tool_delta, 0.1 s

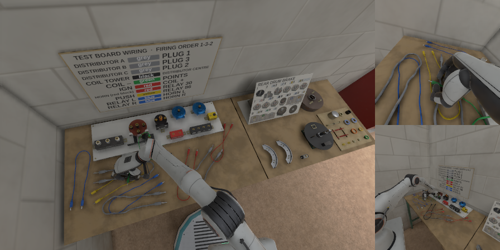R -218 983 132, -4 94 -35, -100 -3 2, 9, tips 24 45 155, 25 89 157, 9 62 105, -14 57 94, -30 55 85. Base. Camera 989, 10 89 44, 99 -11 0

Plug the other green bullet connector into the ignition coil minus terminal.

R498500504500500500501t500499500i500500499m500500500r500501499l501500499 B500500500
